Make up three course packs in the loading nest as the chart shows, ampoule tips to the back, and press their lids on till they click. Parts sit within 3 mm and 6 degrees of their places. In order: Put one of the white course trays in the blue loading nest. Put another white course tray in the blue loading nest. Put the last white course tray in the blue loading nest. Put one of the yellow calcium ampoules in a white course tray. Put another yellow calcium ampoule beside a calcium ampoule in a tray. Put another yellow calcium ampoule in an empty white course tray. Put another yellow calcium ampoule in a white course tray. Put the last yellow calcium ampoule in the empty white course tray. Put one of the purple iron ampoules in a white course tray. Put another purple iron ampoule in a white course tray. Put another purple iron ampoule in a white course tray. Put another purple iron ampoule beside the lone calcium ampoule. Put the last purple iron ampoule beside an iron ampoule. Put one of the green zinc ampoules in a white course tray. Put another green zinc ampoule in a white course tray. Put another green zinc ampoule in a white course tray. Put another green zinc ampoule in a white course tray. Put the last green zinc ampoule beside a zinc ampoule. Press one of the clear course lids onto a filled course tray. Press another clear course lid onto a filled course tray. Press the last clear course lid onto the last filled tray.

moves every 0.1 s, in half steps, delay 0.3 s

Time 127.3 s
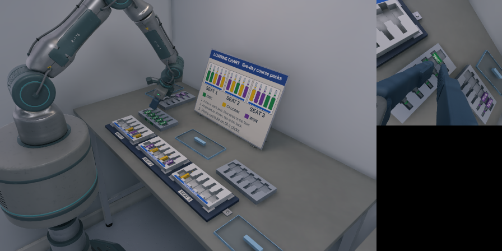C532 R458667573462585537537478590013e437535516

R564496620507540496500
R575500611506540494500
R582504599505538494500
R574518574505532496500
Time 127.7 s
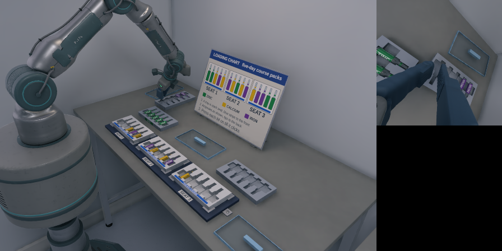C532 R469667598474584548560474576013e436542524

R557530550504524496500
R534530525
R513518509503506497500
R503508500
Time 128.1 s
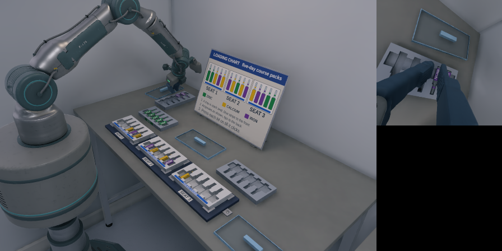C532 R483671614487583554574472561013e439553531

hold
hold
hold
R500506500
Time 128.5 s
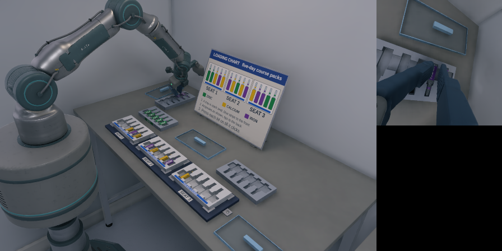C532 R485674616490583555575470559013e440555532

R503514500
R502518501
R500514500
R497510497
R498506496500500500495
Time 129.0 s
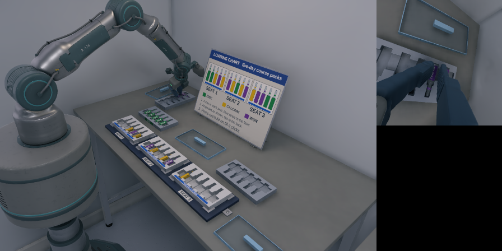C532 R485676616490583555575470559013e441558533

hold
R498500499
hold
R498500499500500500496
